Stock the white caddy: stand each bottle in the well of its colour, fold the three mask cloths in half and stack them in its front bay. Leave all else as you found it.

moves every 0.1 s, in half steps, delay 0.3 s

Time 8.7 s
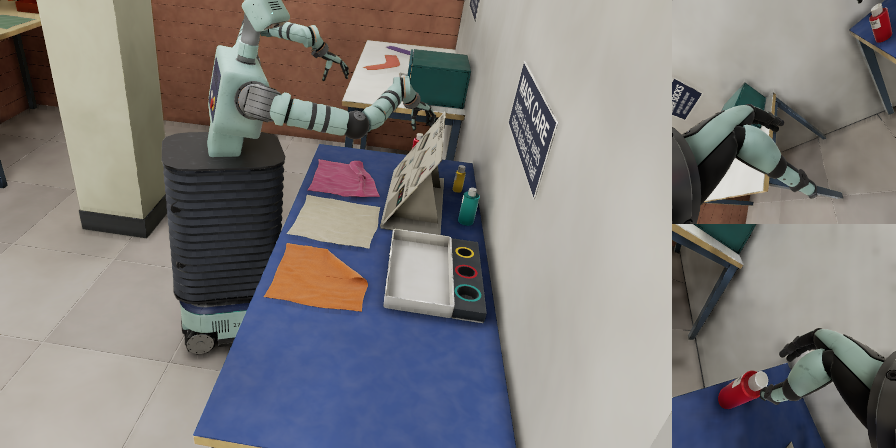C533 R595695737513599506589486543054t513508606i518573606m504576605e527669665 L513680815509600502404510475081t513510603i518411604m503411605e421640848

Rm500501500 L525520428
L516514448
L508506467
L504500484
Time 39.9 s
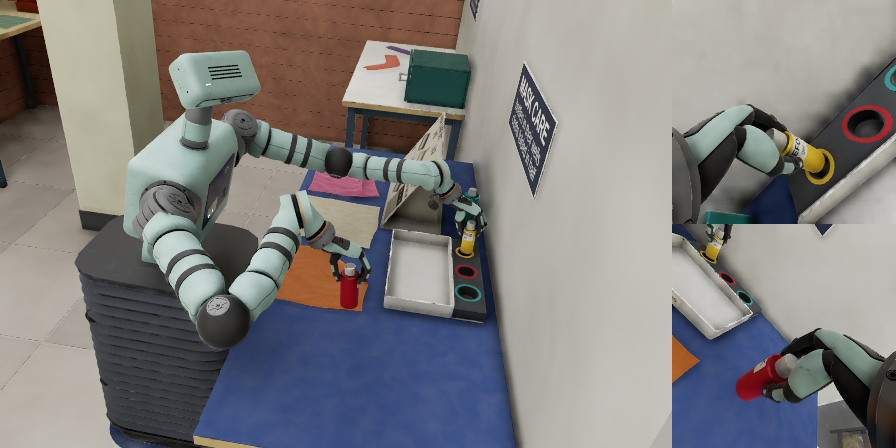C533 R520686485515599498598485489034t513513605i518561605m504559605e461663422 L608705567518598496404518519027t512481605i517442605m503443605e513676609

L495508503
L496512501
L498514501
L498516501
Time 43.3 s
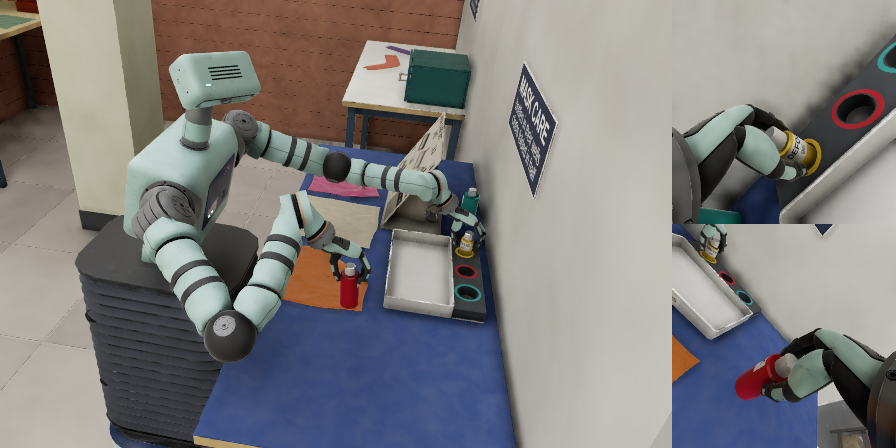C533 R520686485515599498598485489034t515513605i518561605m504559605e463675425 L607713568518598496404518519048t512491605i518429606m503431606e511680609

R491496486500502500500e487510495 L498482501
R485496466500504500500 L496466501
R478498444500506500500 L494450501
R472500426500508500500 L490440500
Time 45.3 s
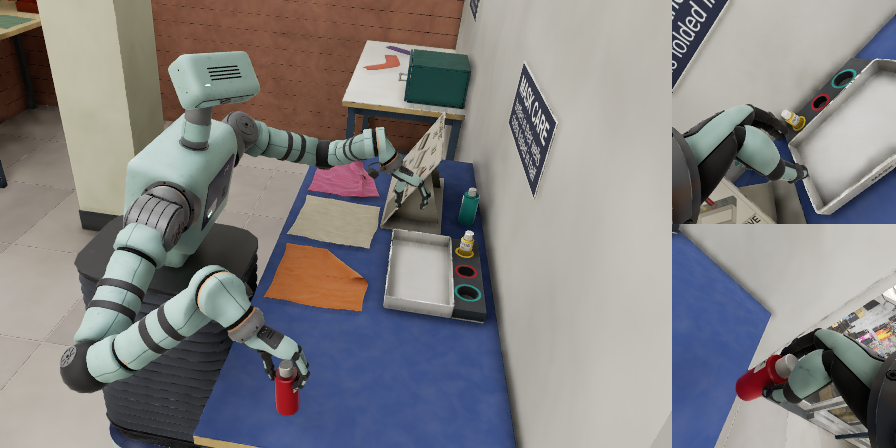C533 R488687411514599495592485465034t512513605i518561605m504559605e400691419 L563688573511599498402511516050t512492605i518429606m503429606e503682635

R399496464500504500500 L468498507
R399496464500506500500e450516538 L468498507
R399496464500506502500e459512536 L468496507
R399496464500504502500e459506534 L468498507
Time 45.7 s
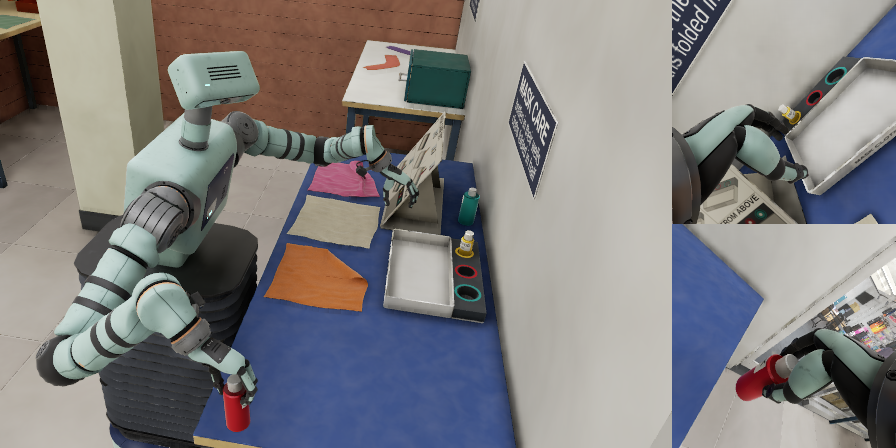C533 R467687402514599494591485461034t512513605i518561605m504559605e386695426 L555688574511599499402511516050t512492605i518429606m503429606e501682639

R399496464502504500500e462502530 L468498507
R399498464502506500500e465498527 L468498507
R401498465500506502500e468494523 L470498507
R401496465500504502500e471492520 L470498507
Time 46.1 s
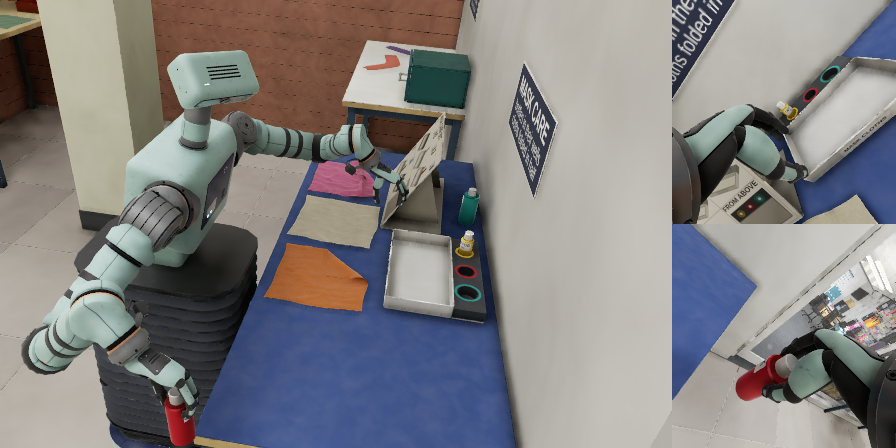C533 R445686394514599493590484458034t513513605i518561605m504559605e376698435 L548688575511599499402511516050t512492605i518429606m503429606e499681642

R399496464502504500500e476490515 L468498507
R405498466502506500500 L470496507
R415498470 L472498506
R433498478500504502500 L478498505
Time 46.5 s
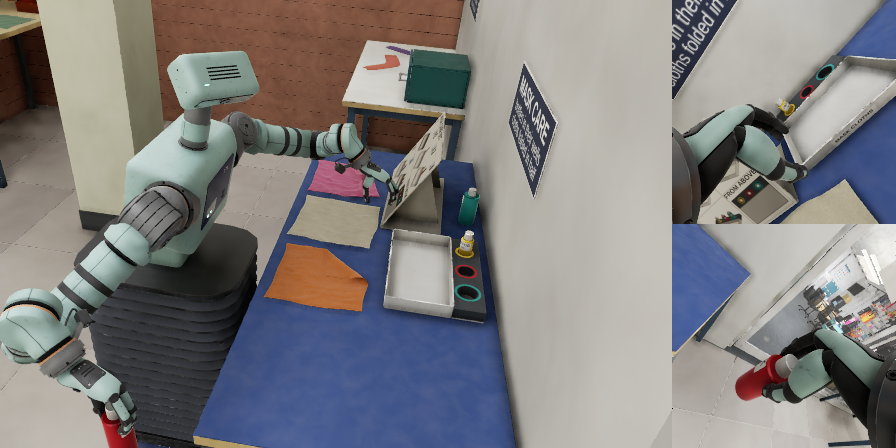C533 R423685386514599492588484455034t513513605i518561605m504559605e368697440 L542688576511599498402511516050t512492605i518429606m503429606e497680646

R456500488 L487498505
R477500495 L493498503
R490498498
hold
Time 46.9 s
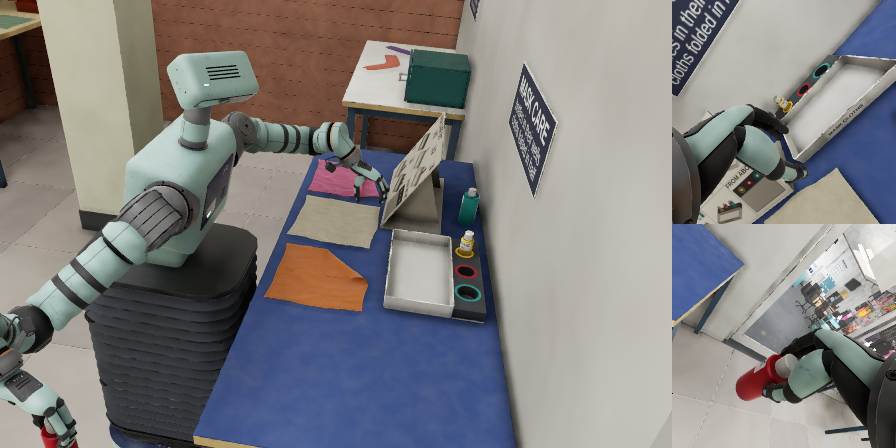C533 R405685379513599492587485452034t513513605i518561605m504559605e364694442 L536688577511599499402511516050t512492605i518429606m503429606e495678648

L497496503
L497496503
hold
R499496504
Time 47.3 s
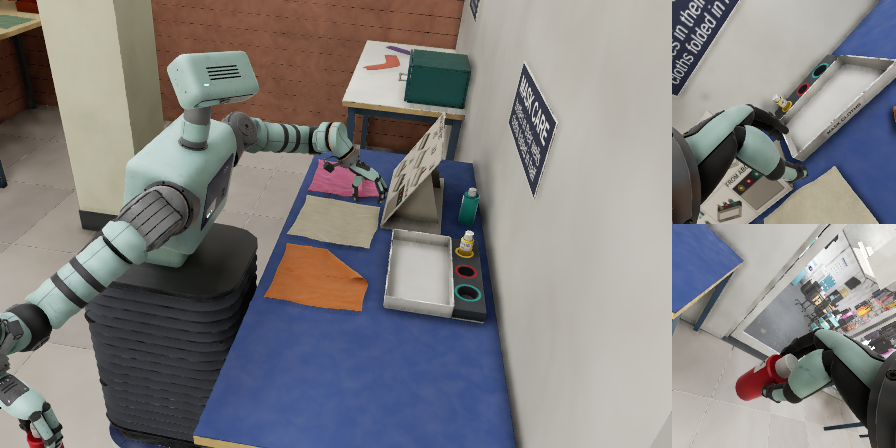C533 R402685377513599492586485452034t513513605i518561605m504559605e363693442 L535688577510599499402510516050t512492605i518429606m503429606e495678649

R501496504e504506501 L500498502
Re505504497
L500498502
R497496503
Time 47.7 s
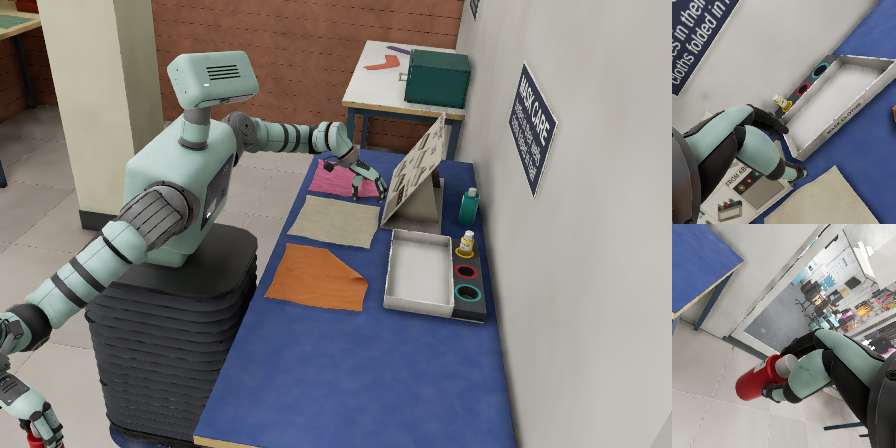C533 R402685378513599492586485452034t513513605i518561605m504559605e363693443 L535688577510599499402510516050t512492605i518429606m503429606e495678649

hold
hold
B499501506
B499501516
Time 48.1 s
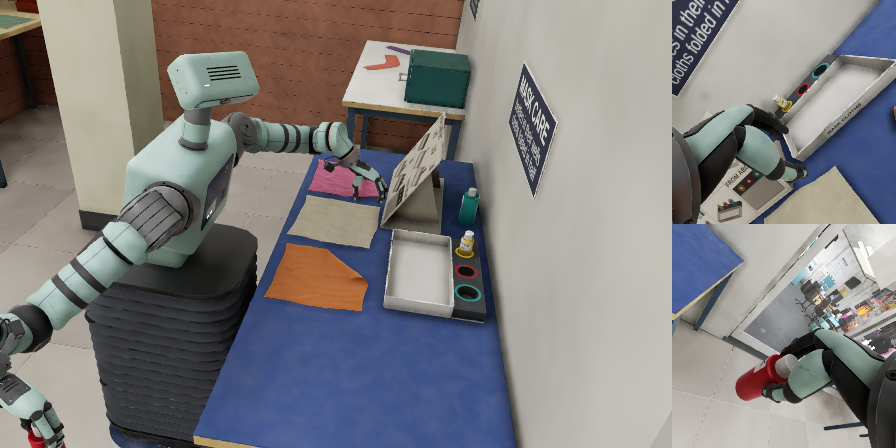C533 R402685378513599492586485452034t513513605i518561605m504559605e364694442 L535688577510599499402510516050t512492605i518429606m503429606e495678649

B498502528
B497504538
B495505548
B495505557
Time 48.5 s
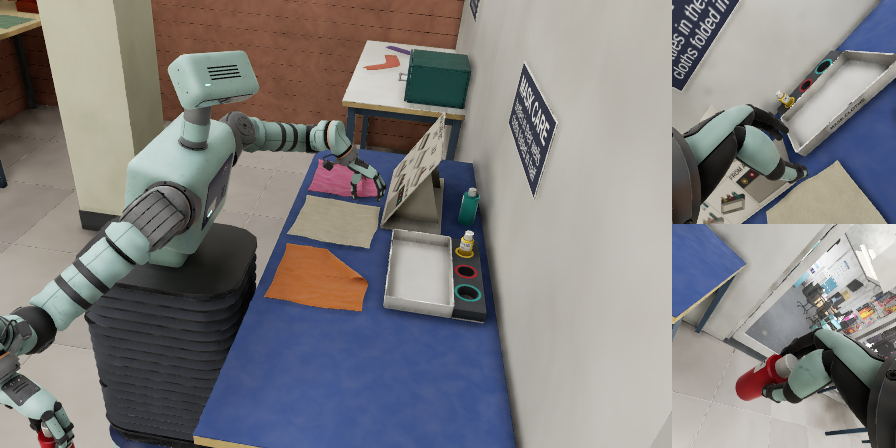C533 R407685378513599493588485455034t513513605i518561605m504559605e366694442 L534688582510599499401510513050t512492605i518429606m503429606e493678651

B494505564
B494506570
B493506574
B493506576
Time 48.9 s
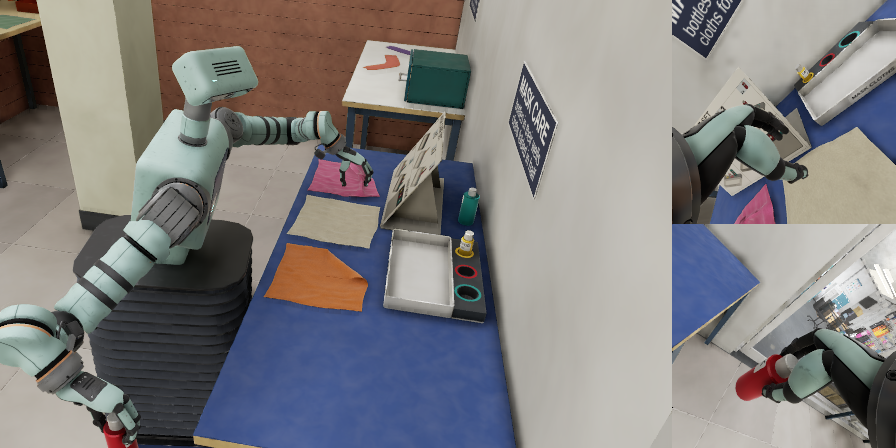C533 R432685383514599495594485469034t513513605i518561605m504559605e380694439 L525688604510599501401510497050t512492605i518429606m503429606e476678664

B493507576
B493507575
B494506572
B494506568
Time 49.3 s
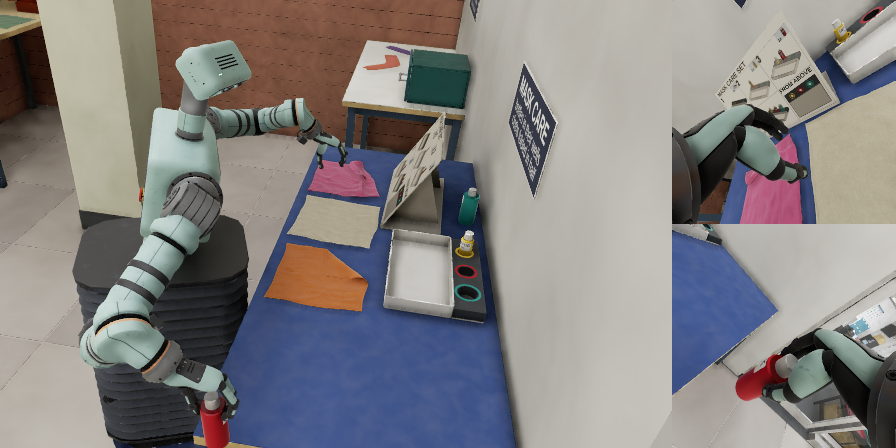C533 R466685395515599498599485492034t513513605i518561605m504559605e402694438 L506688632510599503404510475050t512492605i518429606m503429606e445678679

B494505561
B495505553
B496504544
B497503534
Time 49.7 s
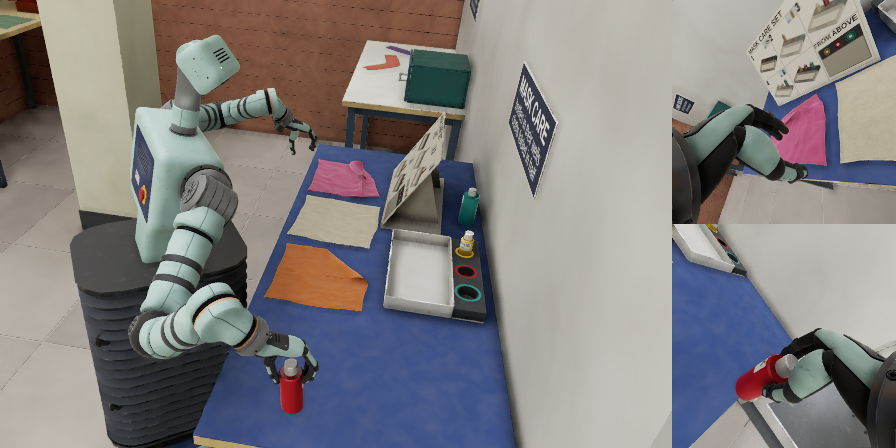C533 R495685415515599501598485513034t513513605i518561605m504559605e424694443 L483688654509599505412510454050t512492605i518429606m503429606e412678687

B498502523
B499501512
B501500506
B503499512
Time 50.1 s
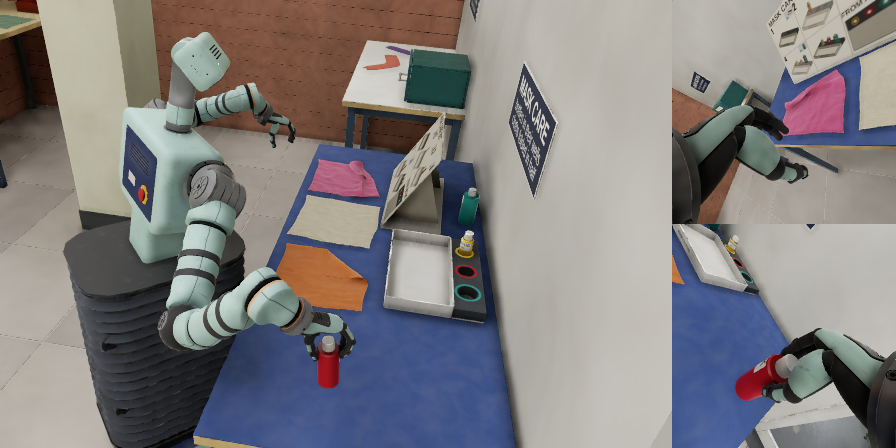C533 R510685428514599503596485525034t513513605i518561605m504559605e437694448 L468688664508599506418510444050t512492605i518429606m503429606e391678688

B505498524
B506497536
B508497547
B511497556
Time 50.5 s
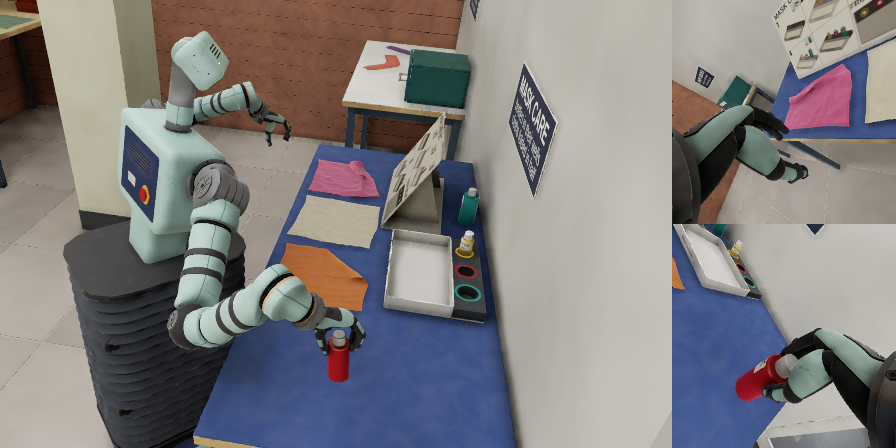C533 R515685433514599504595485529034t513513605i518561605m504559605e441694450 L464688667508599506420510441050t512492605i518429606m503429606e386678688

B512496564
B513495569
B514495573
B514495575
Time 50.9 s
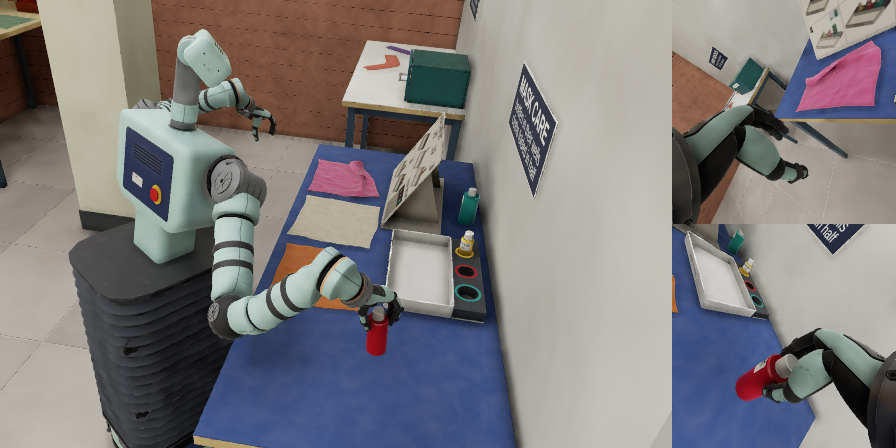C533 R536685454514599506589485543034t513513605i518561605m504559605e459694458 L450688677507599508430510429050t512492605i518429606m503429606e372678687

B514496575
B513496572
B512496567
B511496561
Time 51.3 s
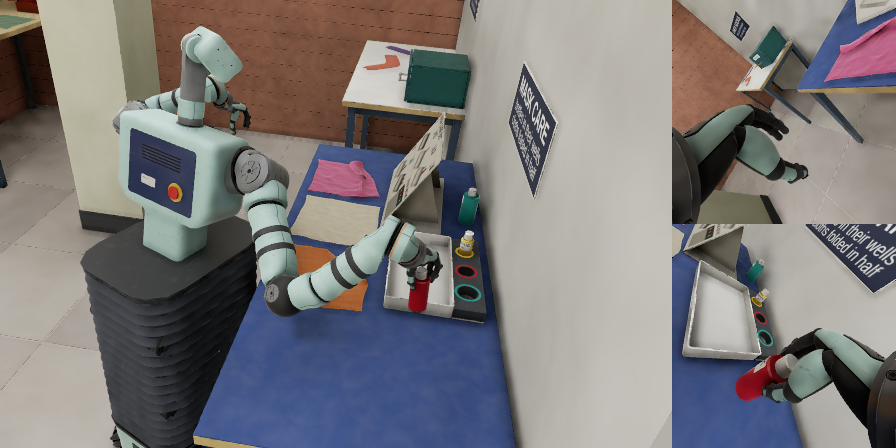C533 R562685490512599509577485562034t513513605i518561605m504559605e485694476 L428688688505599509448510415050t512492605i518429606m503429606e349678680

B510497553
B508497543
B506498532
B504498520
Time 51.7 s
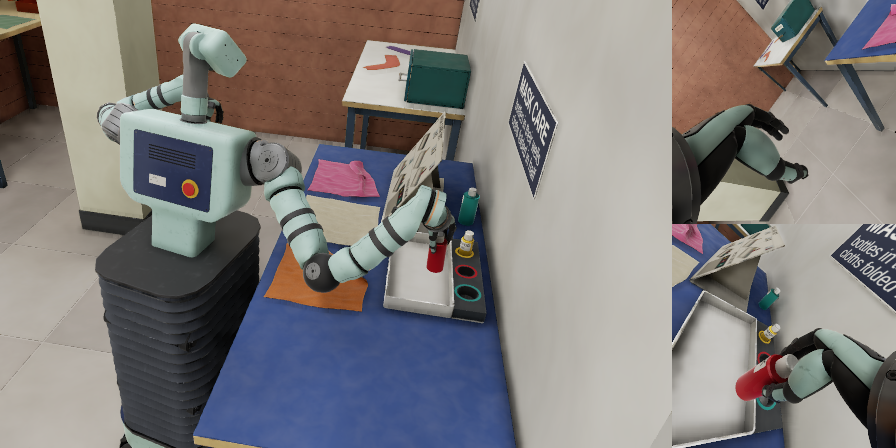C533 R577685526510599511563485576034t513513605i518561605m504559605e505694498 L405688693503599510466510407050t512492605i518429606m503429606e329678669

hold
hold
hold
hold
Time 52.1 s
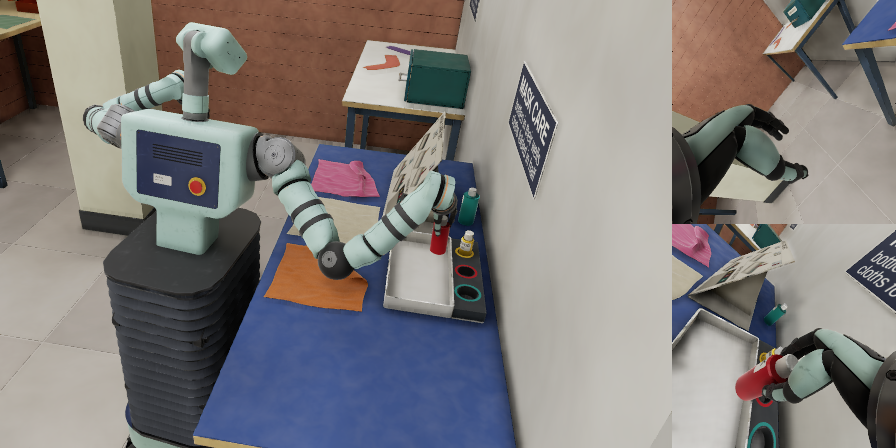C533 R581685542509599512556485581034t513513605i518561605m504559605e513694510 L396688695503599510474510404050t512492605i518429606m503429606e321678662

hold
R506500501
R516506500
R533514501
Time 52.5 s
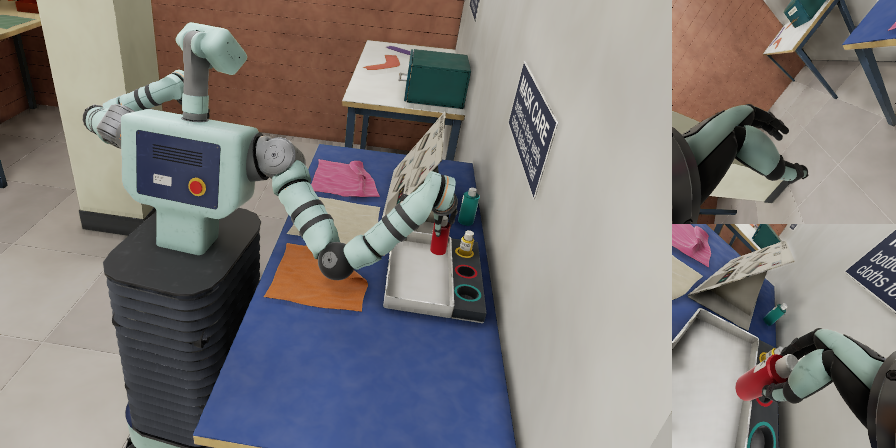C533 R581685542509599512556485581034t513513605i518561605m504559605e513694510 L396688694502599510474510404050t512492605i518429606m503429606e321678662

R549522503500502500500
R560532506e541512544
R564538507e544512551
R558538507t503521495m500493498e536510547
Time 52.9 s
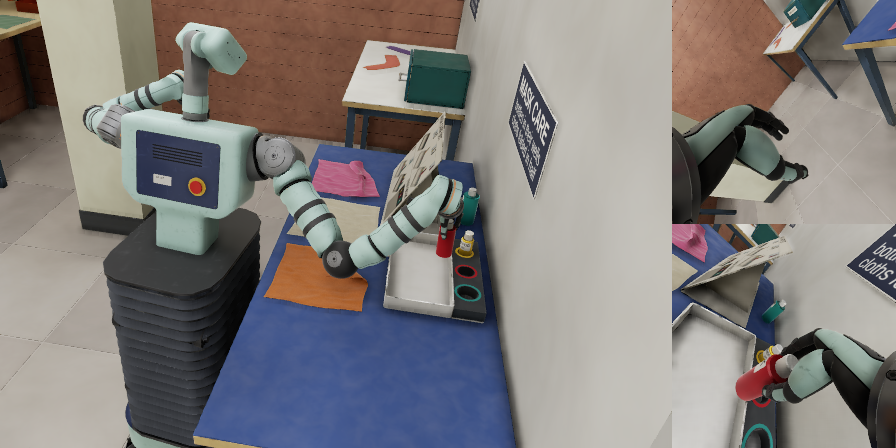C533 R587688542509599512557485581034t513513605i518561605m504559605e516694512 L396688694502599510474510404050t512492605i518429606m503429606e321678662

R548534507
R532524505
R516514504
R506504501
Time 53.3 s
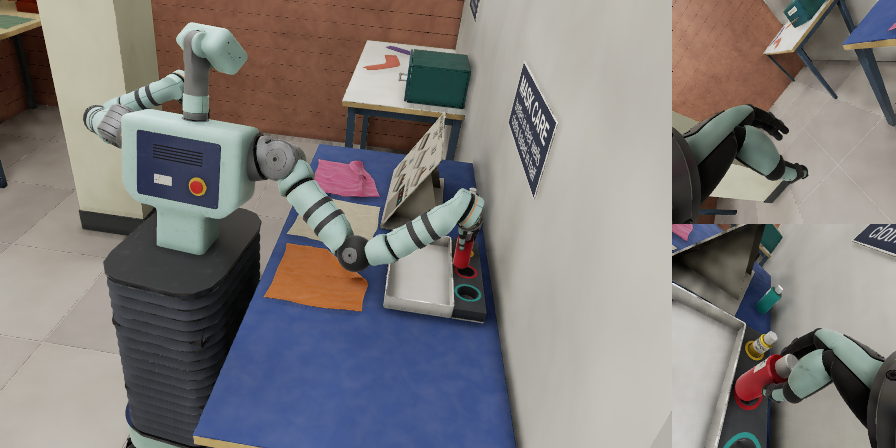C533 R600698544508599512557485581034t514513605i518561605m504559605e524696522 L396688694502599510474510404050t512492605i518429606m503429606e321678662

hold
Rt500520496
hold
R497496497
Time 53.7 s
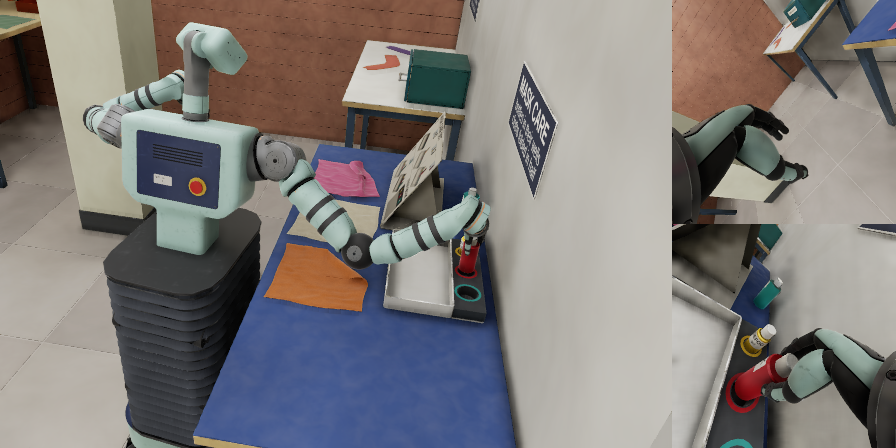C533 R604701545509599512557485581033t515513605i518561605m504559605e527697526 L396688694502599510474510404050t512492605i518429606m503429606e321678662

hold
R499498496
R499502494
R499506494
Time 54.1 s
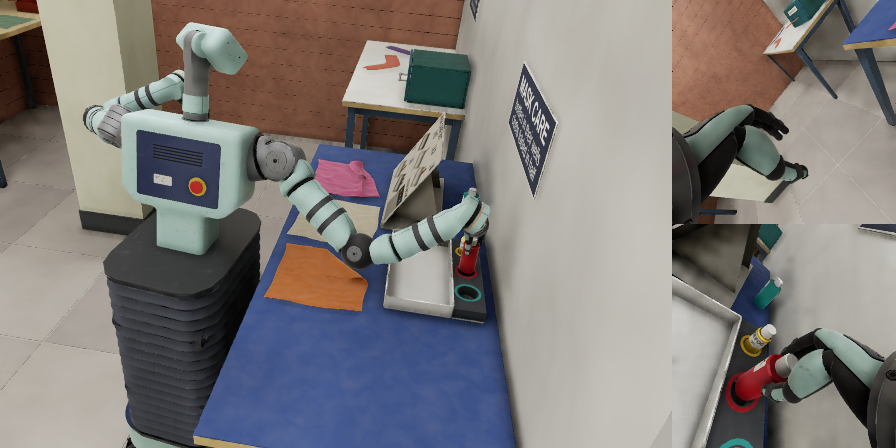C533 R604701545509599512557485581034t514513605i518561605m504559605e527697526 L396688694502599510474510404050t512492605i518429606m503429606e321678662

R499510496
R499514498
R496516499
R496514499
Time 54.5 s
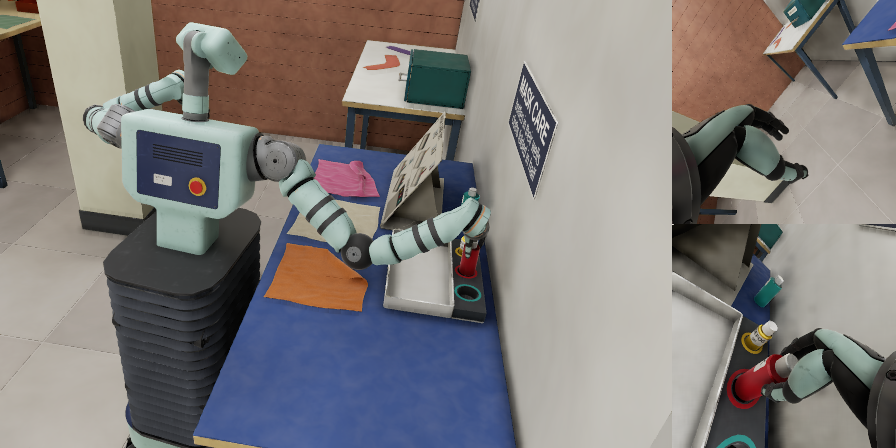C533 R604703544509599512557485581034t514513605i518561605m504559605e527697526 L396688694502599510474510404050t512492605i518429606m503429606e321678662

R498514500
R499514498
R499510498
R498504500
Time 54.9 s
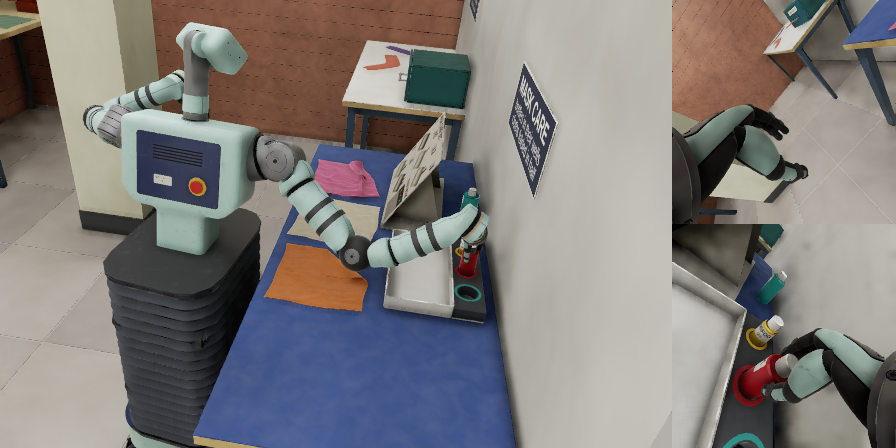C533 R604707544509599512557485581034t514513605i518561605m504559606e526699527 L396688694502599510474510404050t512492605i518429606m503429606e321678662

R496500499
hold
hold
hold
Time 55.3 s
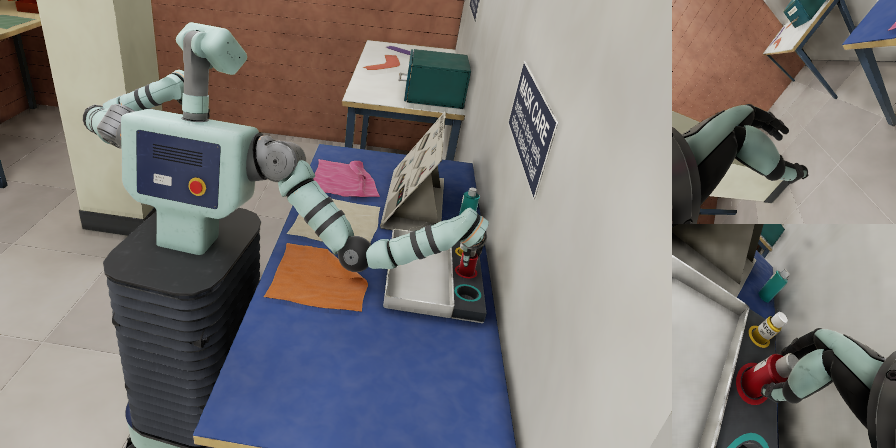C533 R604709544509599512557485581034t514513605i518561605m504559605e525701528 L396688694502599510474510404050t512492605i518429606m503429606e321678662

Re494496488
Re486482462
Re480470446
Re480462444
Re484454447
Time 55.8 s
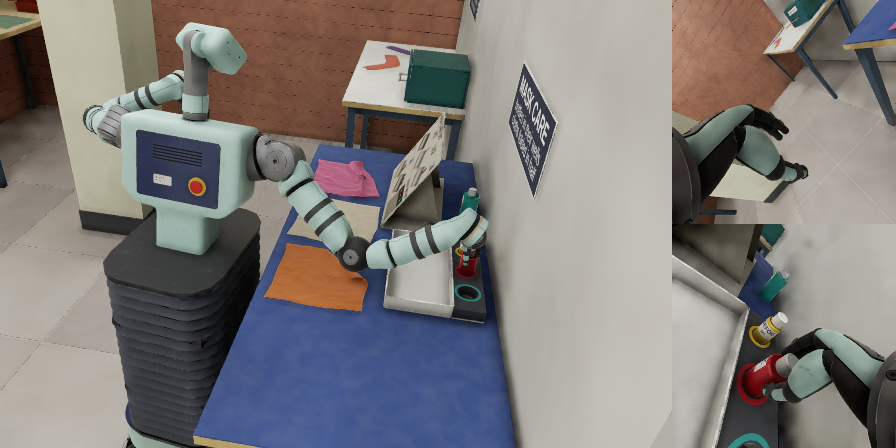C533 R604709544509599512557485581034t514513605i518561605m504559605e525700527 L396688694502599510474510404050t512492605i518429606m503429606e321678662

Re485462460
hold
R499500498
hold
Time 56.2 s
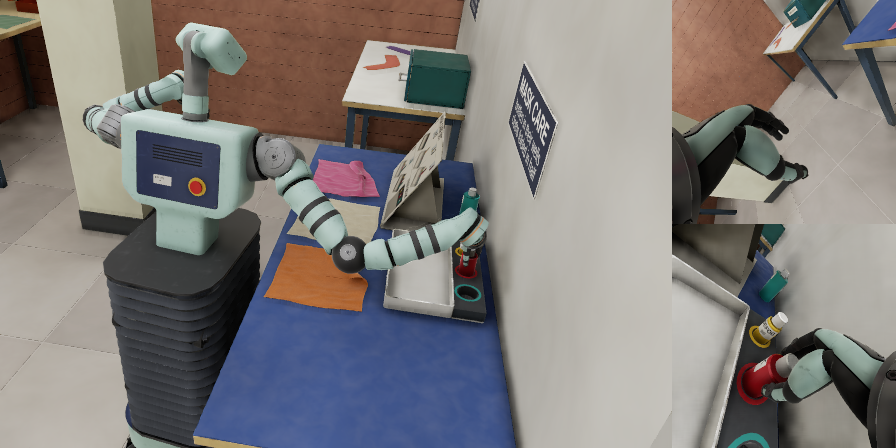C533 R604709544509599511557486581034t514513605i518561605m504559605e521692515 L396688694502599510474510404050t512492605i518429606m503429606e321678662

hold
R499496498
hold
hold
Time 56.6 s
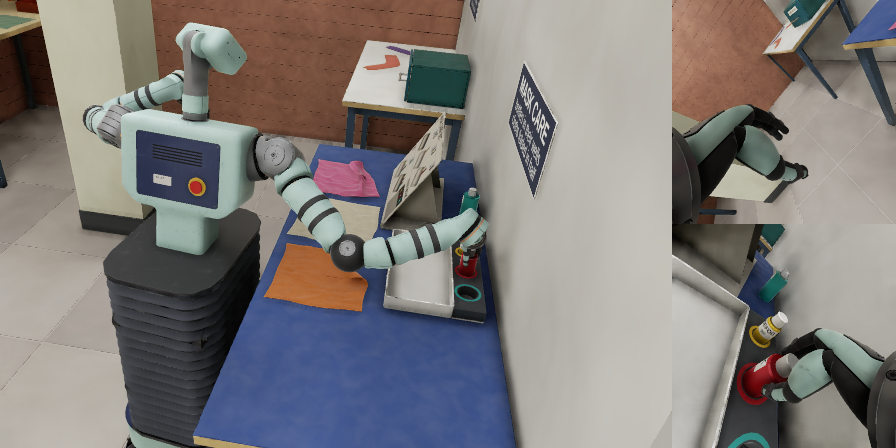C533 R604709544509599512557485581034t514513605i518561605m504559605e520690513 L396688694502599510474510404050t512492605i518429606m503429606e321678662

hold
hold
hold
hold
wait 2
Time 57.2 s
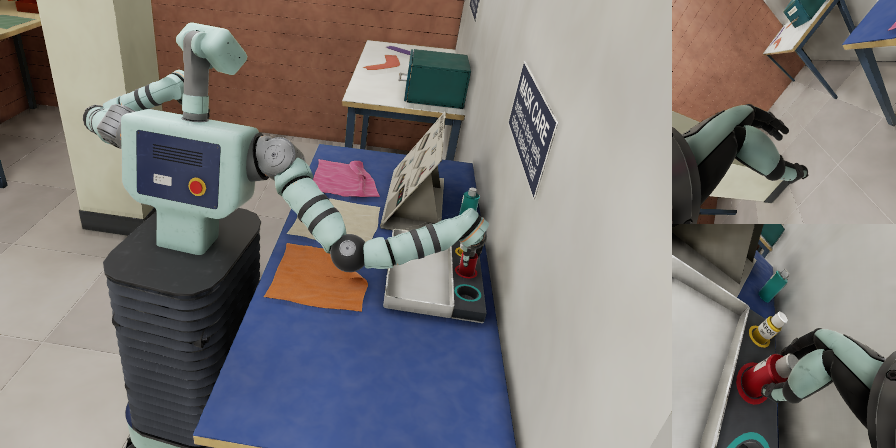C533 R604709544509599512557485581034t514513605i518561605m504559606e520689513 L396688694502599510474510404050t512492605i518429606m503429606e321678662

Rt500514498i500491498m500496499
Rt500503500i500498500m500499500
Rt500499500i500501500m500501500
Rt500499500i500502500m500502500
Rt500499500i500502500m500502500
Rt500498500i500502500m500502500
Rt500494500i500507500m500509500
Rt499490499i500512499m500513499
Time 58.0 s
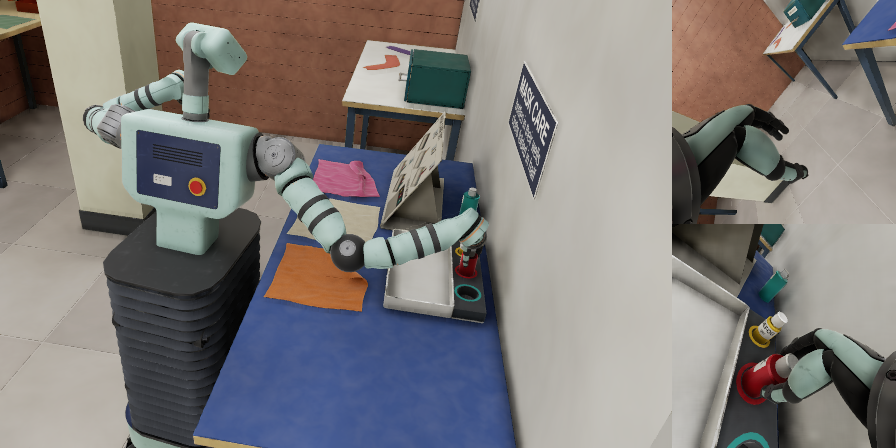C533 R604709544509599512557485581038t514511605i518563606m504560606e520689513 L396688694502599510474510404050t512492605i518429606m503429606e321678662

Rt499494499i500509499
Rt499497500i500505500
hold
Rt500501500
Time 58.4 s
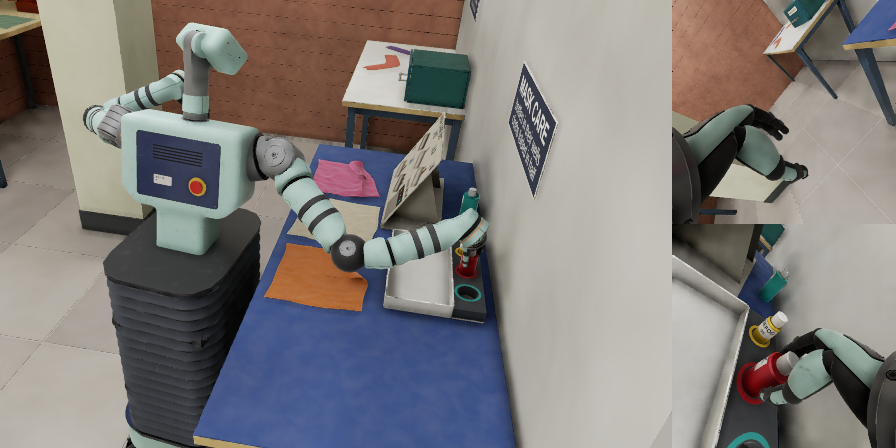C533 R604709544509599512557485581050t514506605i518570606m503568606e520690513 L396688694502599510474510404050t512492605i518429606m503429606e321678662

R498494500t500501500
R498486500
R498474500
R498456500
R497440503t500499500
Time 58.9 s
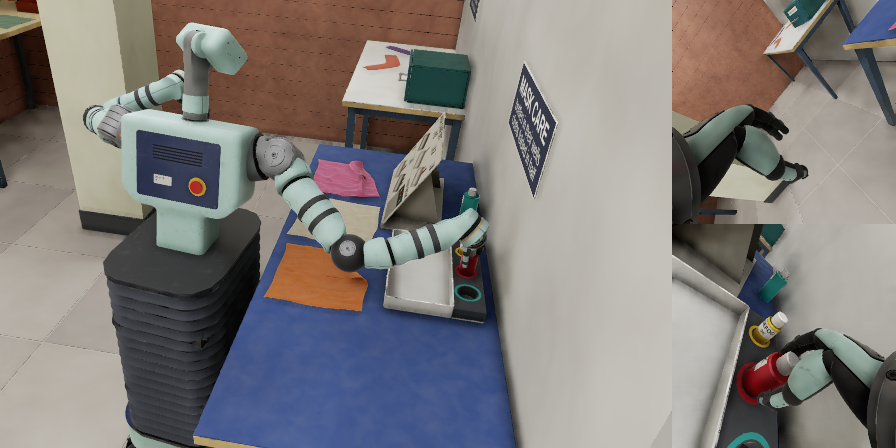C533 R604709544509599512557485581058t513504604i518575606m503575605e520689513 L396688694502599510474510404050t512492605i518429606m503429606e321678662

R500436516502498499500
R503446531507496497500t500498500i500502500m500502500
R507464551509496496500
R509480566510494494500t500497500i500503500m500503500
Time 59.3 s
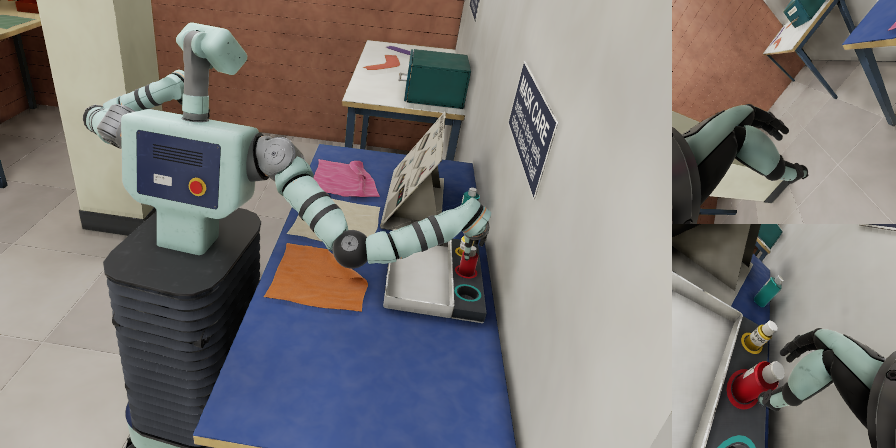C533 R604701544509599512557485581058t513504604i518575606m503575605e521684511 L396688694502599510474510404050t512492605i518429606m503429606e321678662

R511492576512492493500
R514496583514490493500t500497500i500503500m500503500e523528542
R513498585514490493500
R512498583512492493500t500497500i500503500m500503500
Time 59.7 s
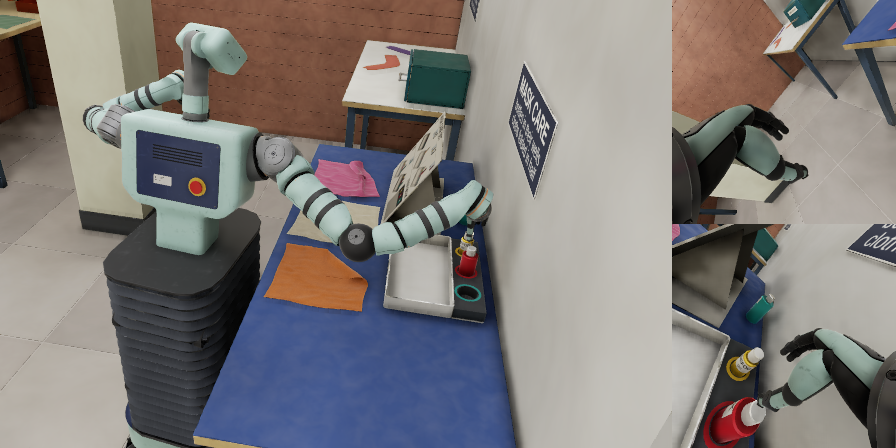C533 R606693555511598517554479582062t513502604i518577606m503576605e525682514 L396688694502599510474510404050t512492605i518429606m503429606e321678662

R512498583512492491500
R514498583514492493500t500498500i500502500m500503500
R514498583512494494500
R516500584510494494500t500499500
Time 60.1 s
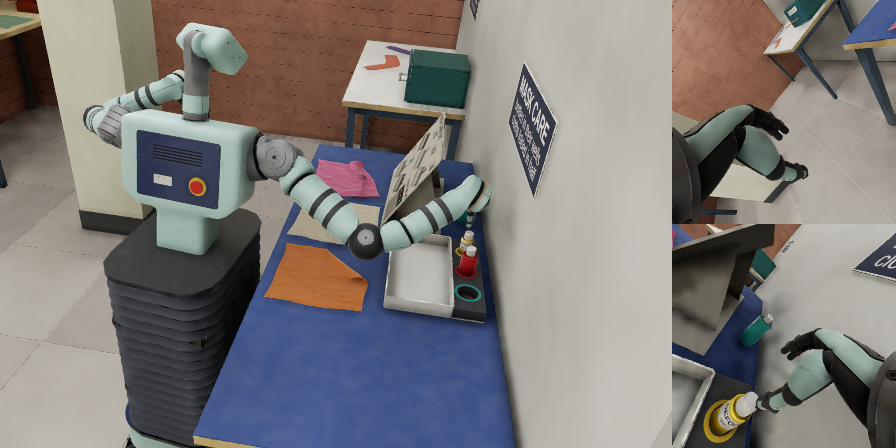C533 R610693574515595527547469583068t513499604i518580606m503579605e531687523 L396688694502599510474510404050t512492605i518429606m503429606e321678662

R518502582507494496500
R520504583
R520502583503498497500
R519502578e522500567
